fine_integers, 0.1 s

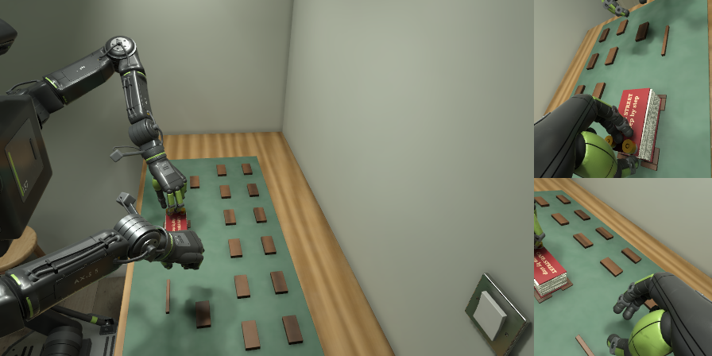R 440 -222 949, -15 31 -94, 90 43 0, 26, tips 15 26 124, 24 67 125, 6 68 125, -10 40 66, -21 39 59. L 409 44 903, -1 1 -100, -63 78 1, 23, tips 15 -28 125, 24 -65 126, 6 -66 125, -10 -40 66, -22 -39 60. Base. Camera 482 -882 1587, 19 82 -53, 98 -19 6
44025,-22209,94905,-15156,-23935,-2639,2618,1487,2625,12406,2400,6719,12528,614,6767,12518,-981,4038,6598,-2145,3928,5927,40933,4441,90338,10432,-29590,-143,2272,1457,-2761,12467,2408,-6503,12579,597,-6561,12481,-999,-3997,6593,-2167,-3884,5964,0,0,0

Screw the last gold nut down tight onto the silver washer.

44014,-22240,94871,-15155,-23931,-2639,2664,1504,2695,12478,2402,6714,12530,614,6817,12517,-984,4045,6614,-2138,3950,5929,41016,4418,90358,13769,-28175,-147,2300,1474,-2743,12425,2409,-6497,12580,595,-6509,12483,-1004,-3990,6597,-2141,-3880,5958,1,-5,1
